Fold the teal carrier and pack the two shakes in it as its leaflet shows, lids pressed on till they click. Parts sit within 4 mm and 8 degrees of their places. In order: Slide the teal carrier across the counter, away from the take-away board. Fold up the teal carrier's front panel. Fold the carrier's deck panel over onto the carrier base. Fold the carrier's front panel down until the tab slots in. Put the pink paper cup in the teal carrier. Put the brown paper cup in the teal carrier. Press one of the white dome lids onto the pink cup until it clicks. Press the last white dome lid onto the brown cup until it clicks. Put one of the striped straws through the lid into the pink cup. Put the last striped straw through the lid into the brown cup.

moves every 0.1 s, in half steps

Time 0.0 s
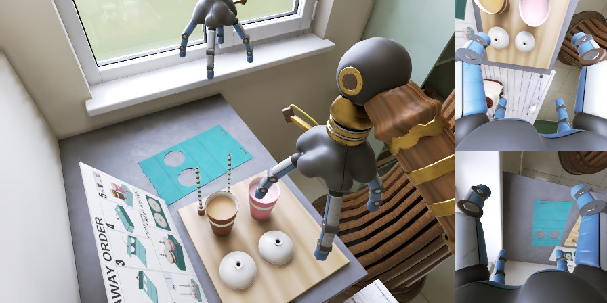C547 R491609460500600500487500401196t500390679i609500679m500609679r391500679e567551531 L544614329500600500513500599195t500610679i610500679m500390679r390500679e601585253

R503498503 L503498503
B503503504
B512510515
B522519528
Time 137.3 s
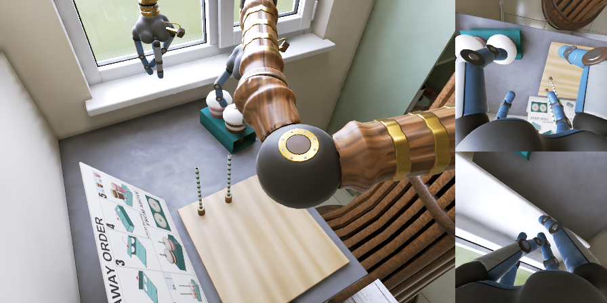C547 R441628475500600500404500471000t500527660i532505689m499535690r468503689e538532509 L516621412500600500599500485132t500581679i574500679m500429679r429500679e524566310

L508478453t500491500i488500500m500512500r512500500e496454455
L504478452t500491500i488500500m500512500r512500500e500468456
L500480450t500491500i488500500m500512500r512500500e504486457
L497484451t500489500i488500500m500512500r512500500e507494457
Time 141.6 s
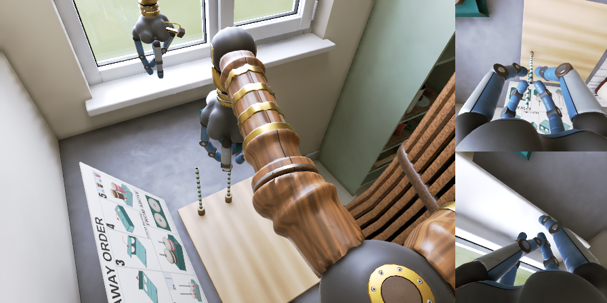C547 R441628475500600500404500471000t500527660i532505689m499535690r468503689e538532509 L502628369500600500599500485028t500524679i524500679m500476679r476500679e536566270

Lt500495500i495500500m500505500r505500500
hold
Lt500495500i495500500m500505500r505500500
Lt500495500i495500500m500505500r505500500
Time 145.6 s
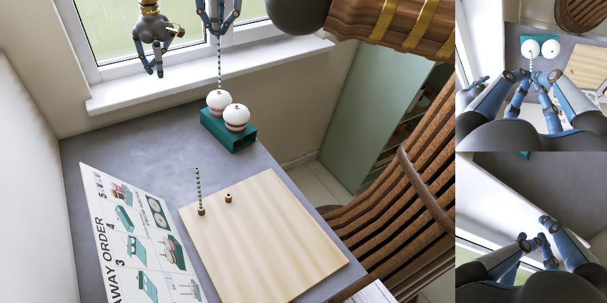C547 R441628475500600500404500471000t500527660i532505689m499535690r468503689e538532508 L493586457500600499599499486003t500511679i511500679m499489679r488500679e528531359

hold
hold
hold
hold
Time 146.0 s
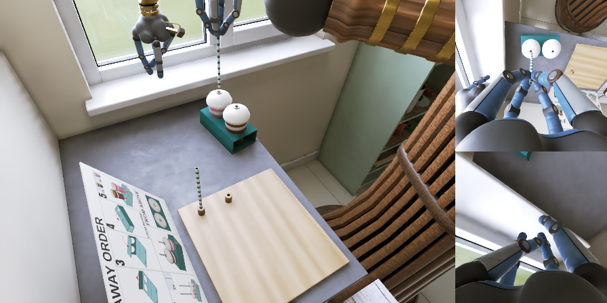C547 R441628475500600500404500471000t500527660i532505689m499535690r468503689e538532509 L493586457500600500599500485003t500511679i511500679m499489679r488500679e528531359

hold
hold
L501508499
L501520501
L503524500
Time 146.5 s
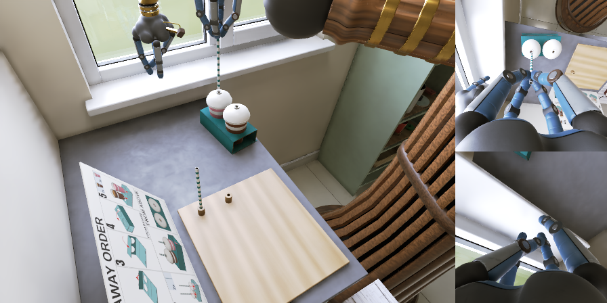C547 R441628475500600500404500471000t500527660i532505689m499535690r468503689e538532508 L493589457500600500599500486003t500511679i511500679m499489679r488500679e528532359

L504524498
L504524498
L503528497
L504544496e500522506
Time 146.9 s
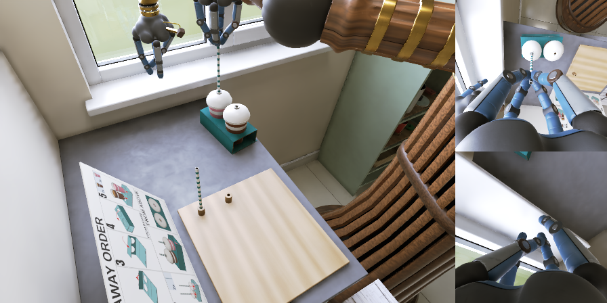C547 R441628475500600500404500471000t500527660i532505689m499535690r468503689e538532509 L493595458500600500599500485003t500511679i511500679m499489679r488500679e527536359

L504562496e499532504
L504574496e500540506
L504580496e501542501
L503580494
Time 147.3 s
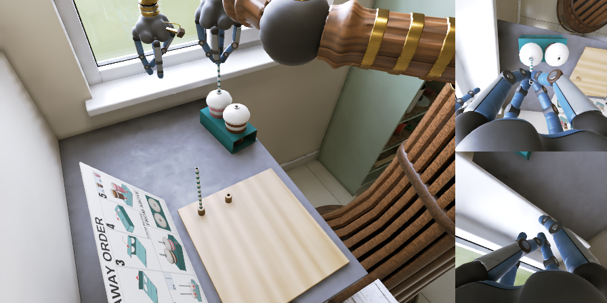C547 R441628475500600500404500471000t500527660i532505689m499535690r468503689e538532509 L493611457500600499599500485003t500511679i511500679m499489679r488500679e527544358

L503576494
L504564496
L503546497
L503532497
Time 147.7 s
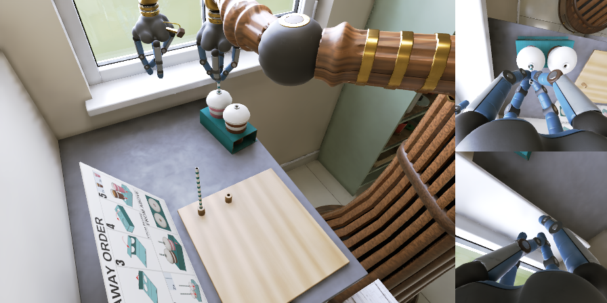C547 R441628475500600500404500471000t500527660i532505689m499535690r468503689e538532509 L493626457500600500599500486003t500511679i511500679m499489679r488500679e527552358

L504520498
L503510497
Lt499493496i491501495m501510494r509499495
L503498497t500498499i497500499m500503499r503500499
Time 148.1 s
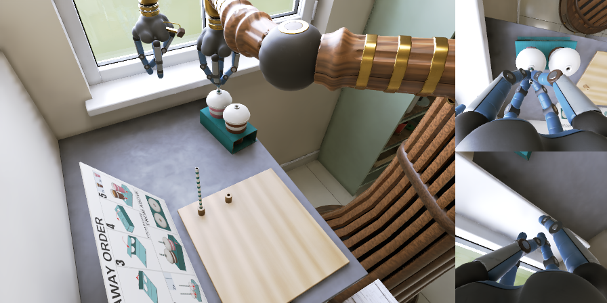C547 R441628475500600500404500471000t500527660i532505689m499535690r468503689e538532509 L493629457500600500599500485003t500511679i511500679m500489679r488500679e528554358

Lt500501500i501500500m500499500r499500500
Lt500501500i501500500m500499500r499500500
Lt500502499i502500499m500498499r498500499
Lt500502500i502500500m500498500r498500500
Lt500506500i506500500m500494500r494500500
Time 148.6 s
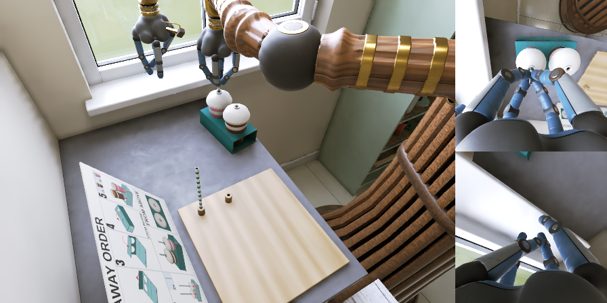C547 R441628475500600500404500471000t500527660i532505689m499535690r468503689e538532508 L493629457500600500599500485008t500514679i513500679m500486679r486500679e528554358

Lt500509500i510500500m500491500r492500500
Lt500507500i508500500
Li505500500m500495500
hold
hold
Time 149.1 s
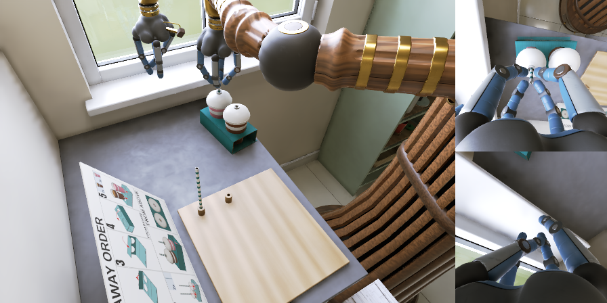C547 R441628475500600500404500471000t500527660i532505689m499535690r468503689e538532509 L493629457500600500599500485024t500522679i522500679m500478679r478500679e528554358

hold
hold
L503480497t500502500i502500500m500498500r498500500e502488507
L504464493e499478499
L501452470
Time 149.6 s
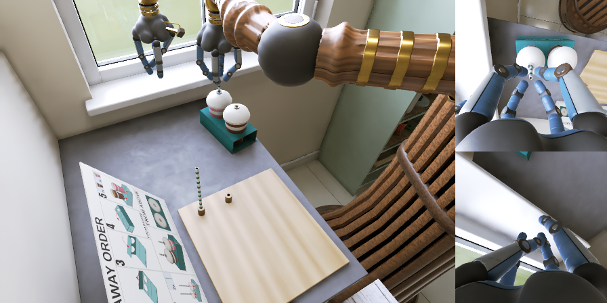C547 R441628475500600500404500471000t500527660i532505689m499535690r468503689e538532509 L493624456500600500599500485028t500523679i523500679m500476679r477500679e527551357

L497450445
L493464420
L490484400e480500413
L488494393e484500406
